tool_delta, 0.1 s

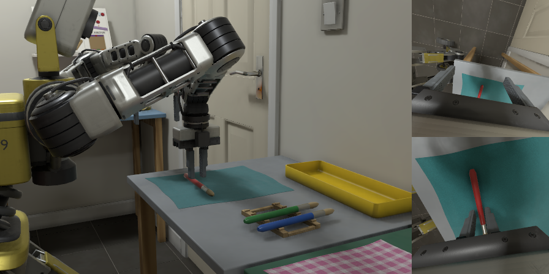R -27 312 1086, 0 100 0, 90 0 44, 21. L -144 197 1262, 0 100 0, 92 0 39, 110. Base. Camera 347, 0 20 98, 100 1 0

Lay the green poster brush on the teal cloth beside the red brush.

R490502473500500483500 L500500500 B500500500
